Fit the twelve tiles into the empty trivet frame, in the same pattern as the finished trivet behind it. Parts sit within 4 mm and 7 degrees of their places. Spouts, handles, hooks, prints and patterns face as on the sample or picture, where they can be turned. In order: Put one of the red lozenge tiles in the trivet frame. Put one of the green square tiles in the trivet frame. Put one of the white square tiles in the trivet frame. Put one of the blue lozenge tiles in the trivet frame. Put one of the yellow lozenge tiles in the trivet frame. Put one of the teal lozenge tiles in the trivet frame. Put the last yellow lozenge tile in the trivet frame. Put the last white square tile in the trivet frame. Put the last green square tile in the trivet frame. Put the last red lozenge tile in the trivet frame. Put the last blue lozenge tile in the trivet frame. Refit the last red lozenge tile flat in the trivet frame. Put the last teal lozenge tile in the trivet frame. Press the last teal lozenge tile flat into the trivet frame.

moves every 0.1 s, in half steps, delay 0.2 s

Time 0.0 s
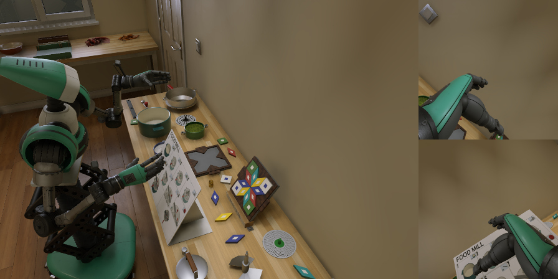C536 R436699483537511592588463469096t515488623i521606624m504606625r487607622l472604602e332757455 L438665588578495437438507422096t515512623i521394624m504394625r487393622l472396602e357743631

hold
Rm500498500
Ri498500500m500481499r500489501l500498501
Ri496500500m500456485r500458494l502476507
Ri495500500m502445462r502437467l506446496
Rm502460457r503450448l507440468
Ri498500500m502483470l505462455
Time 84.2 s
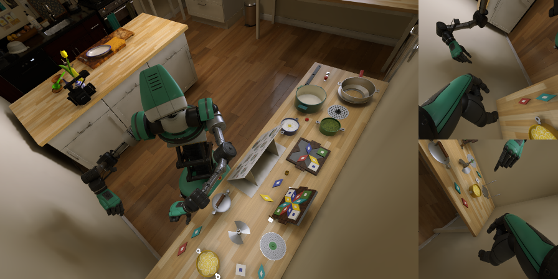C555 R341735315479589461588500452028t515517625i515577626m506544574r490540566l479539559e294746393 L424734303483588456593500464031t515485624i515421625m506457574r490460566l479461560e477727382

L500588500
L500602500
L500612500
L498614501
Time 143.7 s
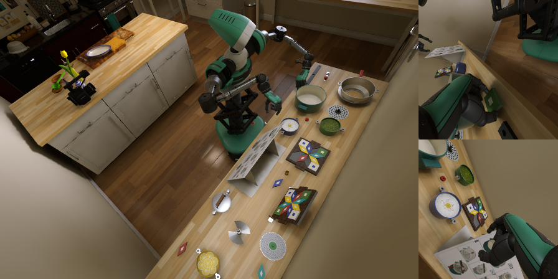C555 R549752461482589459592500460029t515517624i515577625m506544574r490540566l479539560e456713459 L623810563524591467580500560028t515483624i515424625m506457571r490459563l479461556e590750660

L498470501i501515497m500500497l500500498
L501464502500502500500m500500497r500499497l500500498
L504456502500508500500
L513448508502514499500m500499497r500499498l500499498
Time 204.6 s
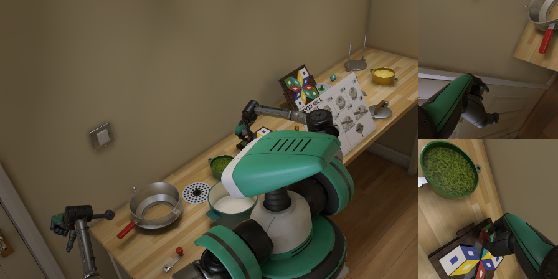C537 R514791627544588517415534541000t515541624i516563625m506545562r490543556l478542551e577726557 L356750464459589480544499410035t515488624i515419626m506456574r490460566l479461560e419725376

R496500484499518499500
R492500477499522499500
R491500470497530497500
R490502466497536497500
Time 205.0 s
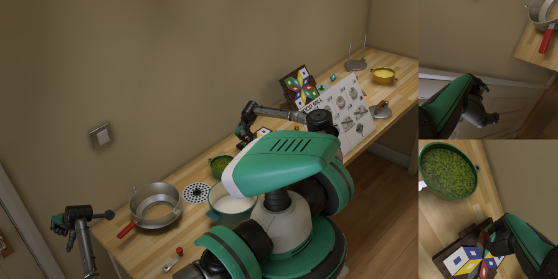C537 R514791626545588513418535546000t515541624i516563625m506545562r490543556l478542550e577726557 L356750464459589480544499410035t515488624i515419626m506456574r490460566l479461560e419725376

R487504463497538497500e483490502
R489506461496538496500
R489506461496540496500
R492508461496540496500
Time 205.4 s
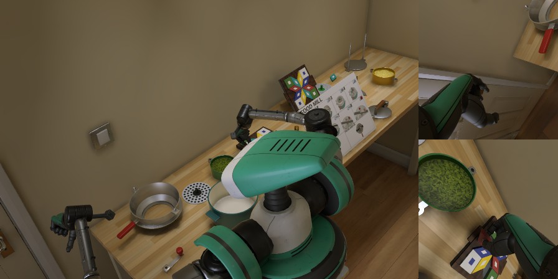C537 R512792618548588501432537563000t515541624i516563625m506545562r490543556l478542550e575725558 L356750464459589480544499410035t515488624i515419626m506456574r490460566l479461560e419725376

R492508461497540497500
R490510463496540498500
R492512464496540498500
R493514466494538497500
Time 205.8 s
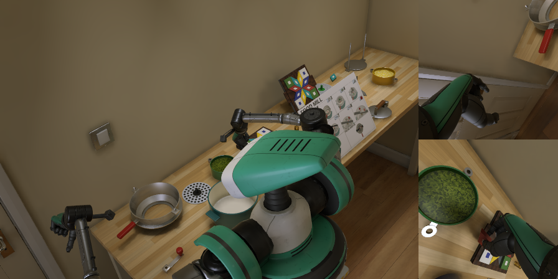C537 R510794610549586485453540579000t515541624i516563625m506545562r490543556l478542550e571724558 L356750464460589480544499410035t515488624i515419626m506456574r490460566l479461560e419724376

R494516470496534498500
R495518477496530498500
R496518484497524500500e484502501
R499516493499518499500
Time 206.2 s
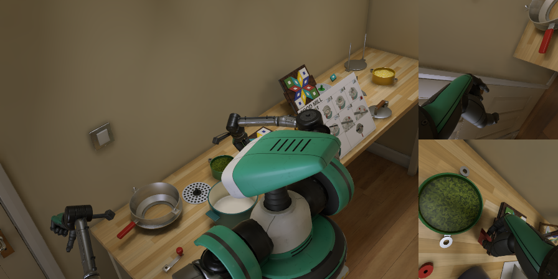C537 R508796602544585470476543587000t515541624i516563625m506545562r490543556l478542550e568726558 L356750464460589480544499410035t515488624i515419626m506456574r490460566l479461560e419724376

R500514497
R501514499
R500512500
R500508500
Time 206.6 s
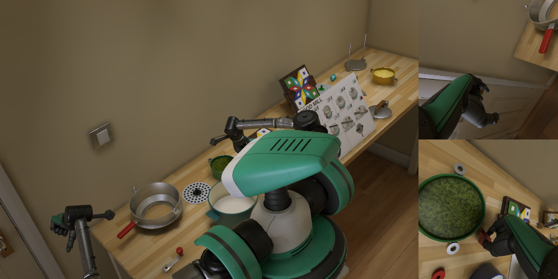C537 R508800600540584463488544589000t515541624i516563625m506545562r490543556l478542550e566727558 L356750464459589480544499410035t515488624i515419626m506456574r490460566l479461560e419724376

R500504500
R500502500t501509497i501491498
Rt500503499i500497499
Rt500499500i500501500
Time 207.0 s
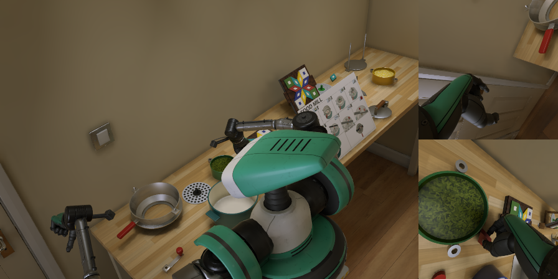C537 R508802600540584464488544589000t515541624i516563625m506545562r490543556l478542550e565727558 L356750464460589480544499410035t515488624i515419626m506456574r490460566l479461560e419724376

Rt500499500i500501500
Rt500498500i500501500
Rt500498500i500502500
Rt500496500i500504500
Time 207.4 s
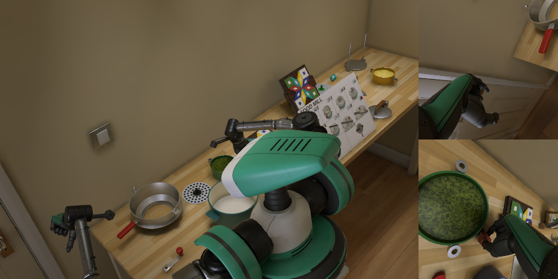C537 R508802600540584464488544589001t515539624i516564625m506545562r490543556l478542550e565728558 L356750464460589480544499410035t515488624i515419626m506456574r490460566l479461560e419724376

Rt500495500i500503500m500500502r500499501l500499501
Rt500492500m500499505r500499502
Rm500499505l500499501
Rt500494500i500502500m500499504r500499502l500500501
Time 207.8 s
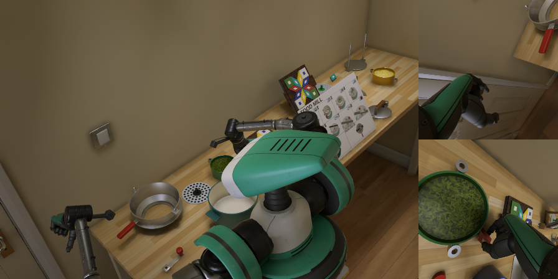C537 R508802600540584464488544589006t515535624i515568625m506545563r490543556l478541551e565727558 L356750464459589480544499410035t515488624i515419626m506456574r490460566l479461560e419724376

R500500503t500492500i500506500m500500505r500497504l501499505
R500502506t500495500i500504500m500500505r500498506l501499504
R498506510t500495500i500505500m500500505
R498506513r500501503l500500502
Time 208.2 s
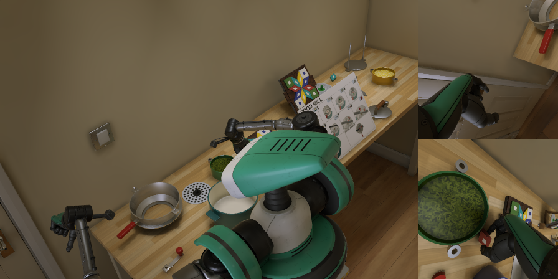C537 R508802600540584464488544589015t515527624i515571625m506543569r490541559l478540553e565728558 L356750464459589480544499410035t515488624i515419626m506456574r490460566l479461560e419724376

R499506514r500500502
R499504514r500500502l500500502
R498502515r500500502
R498496515t500497500l501500502
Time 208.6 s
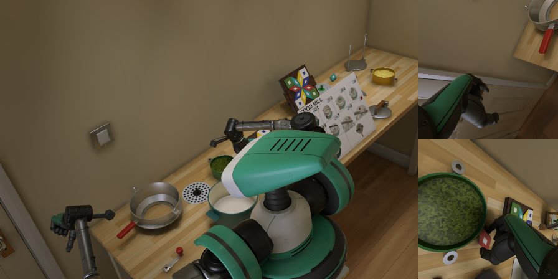C537 R507804603540584463488544589022t515522624i515576625m506543574r490540564l478540557e563728558 L356750464459589480544499410035t515488624i515419626m506456574r490460566l479461560e419724376

R498486513i499499500
R500476508t500495500i499501500
R499466501i500501500
R502464496499502501500
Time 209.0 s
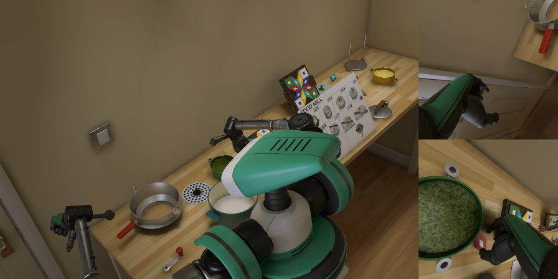C537 R507803606540584463488544589025t515520624i515576625m506543574r490540566l479540559e561729558 L356750464460589480544499410035t515488624i515419626m506456574r490460566l479461560e419724376

R503476494501506504500
R506490497504512510500
R506498497506518516500
R509500498508522520500
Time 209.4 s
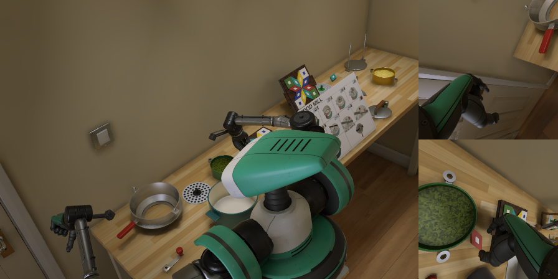C537 R507797605538585463489544589028t515517624i515577625m506543574r490540566l479540559e563727558 L356750464460589480544499410035t515488624i515419626m506456574r490460566l479461560e419724376

R507500496509526522500
R507500496510528523500e548494496
R507502496513528523500
R509502495513530523500
